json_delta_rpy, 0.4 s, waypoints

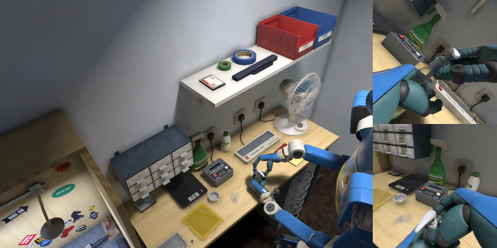R 454 -83 869, 17 57 -80, 95 -30 -2, 21, tips 14 29 124, 21 65 125, 4 65 125. L 456 -139 811, 4 -100 -3, -100 -4 8, 0, tips 13 -42 122, 19 -35 76, 5 -33 74. Base. Camera 316 782 1975, 39 -64 -66, -89 -45 -9

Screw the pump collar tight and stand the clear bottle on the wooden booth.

{"right": {"position": {"x": 0.5, "y": 1.5, "z": -0.5}, "rotation": {"roll": 0.2, "pitch": -0.5, "yaw": -12.6}, "grip": 0.06, "thumb": {"thumb_x": 2.3, "thumb_y": 20.9, "thumb_z": -6.9}, "index": {"index_x": -1.1, "index_y": -16.7, "index_z": -5.7}, "middle": {"middle_x": 0.2, "middle_y": -5.6, "middle_z": -2.0}}, "left": {"position": {"x": 0.2, "y": -0.2, "z": -0.2}, "rotation": {"roll": 0.1, "pitch": 0.0, "yaw": 0.0}, "thumb": {"thumb_x": 0.3, "thumb_y": -7.8, "thumb_z": -2.2}, "index": {"index_x": -0.2, "index_y": 0.9, "index_z": -5.5}, "middle": {"middle_x": 0.7, "middle_y": -0.5, "middle_z": -4.3}}}
